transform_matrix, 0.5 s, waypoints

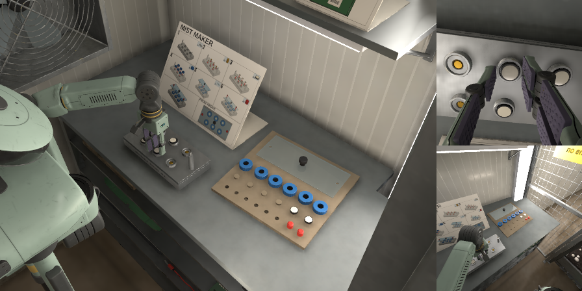R 582 123 69, 0 0 -100, -12 99 0, 33. Camera 33 -721 1074, 49 50 -71, 71 -70 0
matrix: -0.993 -0.120 0.000 0.582 -0.120 0.993 -0.002 0.123 0.000 -0.002 -1.000 0.069; gripper: 0.033

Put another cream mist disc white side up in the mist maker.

matrix: -0.993 -0.121 0.000 0.584 -0.121 0.993 -0.003 0.115 0.000 -0.003 -1.000 0.101; gripper: 0.034
